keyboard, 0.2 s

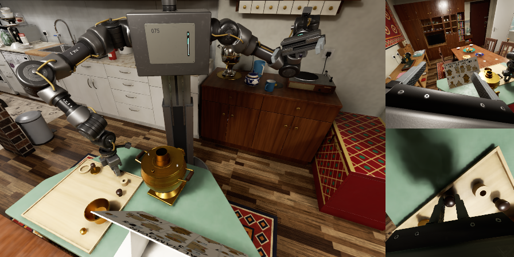R -371 681 564, 0 100 0, 66 0 -75, 24. L 314 157 584, -54 15 -83, -75 37 55, 110. Base. Camera 713, -1 60 80, 100 1 0

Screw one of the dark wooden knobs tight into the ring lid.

R> r11 x24
